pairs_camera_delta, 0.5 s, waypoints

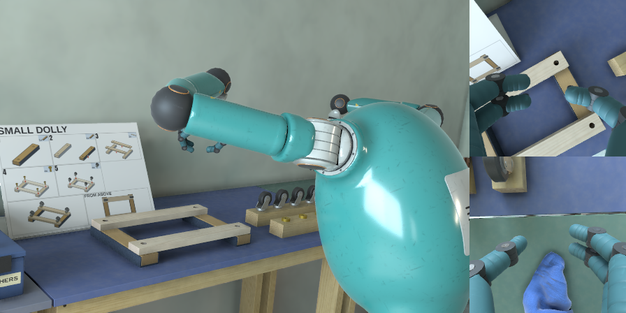R 303 41 2006, -29 96 2, -65 -21 73, 47, tips 0 -32 146, 12 32 147, -12 32 146. L -99 -17 1603, -23 74 63, 97 14 19, 34, tips 0 26 130, 12 -25 131, -12 -25 130. Base. Camera 535, 9 -98 -19

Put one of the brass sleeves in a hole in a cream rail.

R: grip=-1 thumb thumb_x=+0 thumb_y=+0 thumb_z=+0 index index_x=+0 index_y=+0 index_z=+0 middle middle_x=+0 middle_y=+0 middle_z=+0 | L: position x=+153 y=+99 z=+41 rotation rx=-21.1 ry=+20.8 rz=+3.0 grip=+1 thumb thumb_x=+0 thumb_y=-1 thumb_z=+0 index index_x=+0 index_y=+0 index_z=+0 middle middle_x=+0 middle_y=+0 middle_z=+0 | base forward=+0 left=+0 turn_left=+0.0
